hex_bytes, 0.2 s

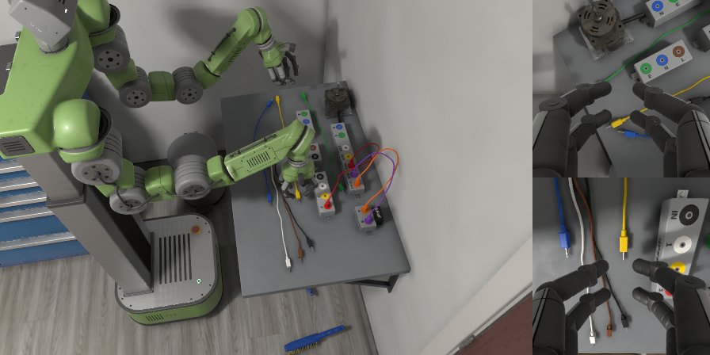R 32 1162 745, 1 100 0, 99 0 17, 25, tips 18 -21 147, 18 20 146, -18 20 146, -18 -21 146. L 18 1089 1164, 44 90 -5, -34 11 -93, 22, tips 18 19 147, 18 -18 146, -18 -18 147, -18 18 147. Base. Camera 1246, -5 82 56, 100 6 0

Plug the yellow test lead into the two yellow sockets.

9B18548528137FC84ACDE80080080080080080080080080080080080078F7F885A7717549AAD39800800800800800800800800800800800800800800800
